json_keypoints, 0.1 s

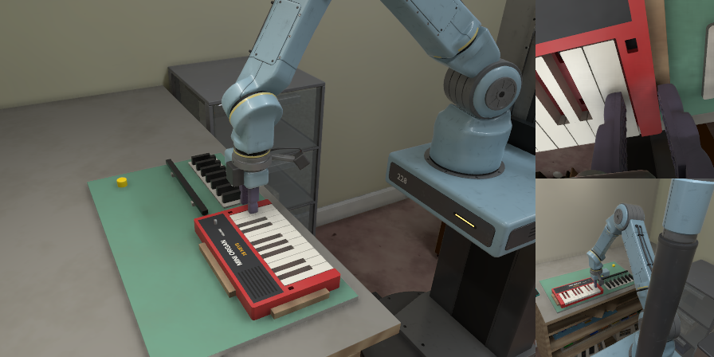R 559 -35 47, 0 -3 -100, 2 -100 3, 23. Base. Camera 855 626 514, -39 -78 -49, -90 44 0
{"arm": {"points": [558.4, -30.9, 166.7, 558.5, -13.2, 46.0, 559.2, -56.2, 47.4]}, "base": [0.0, 0.0, 0.000]}

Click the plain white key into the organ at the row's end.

{"arm": {"points": [559.0, -31.9, 177.2, 558.9, -19.4, 56.7, 559.5, -53.4, 58.0]}, "base": [0.0, 0.1, 0.000]}
